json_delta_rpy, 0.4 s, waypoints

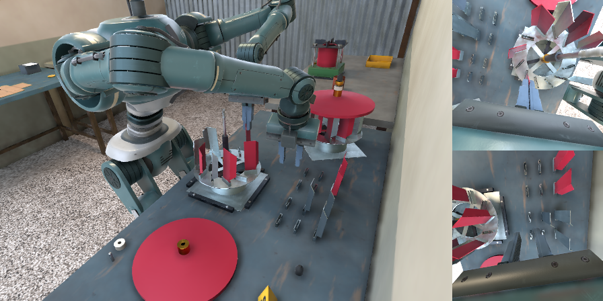R 495 -34 177, -5 19 -98, 99 13 -3, 28. L 322 71 189, 5 -21 -98, -100 -8 -3, 0. Base. Camera 663 -596 561, -46 72 -52, 86 51 -6

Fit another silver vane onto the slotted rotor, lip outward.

{"right": {"position": {"x": 50.2, "y": 24.9, "z": -39.4}, "rotation": {"roll": 1.0, "pitch": -1.0, "yaw": -7.4}}, "left": {"position": {"x": 0.2, "y": 0.4, "z": 0.3}, "rotation": {"roll": -0.1, "pitch": 0.1, "yaw": 0.1}}, "base": {"forward": -0.2, "left": 0.0, "turn_left": 0.0}}
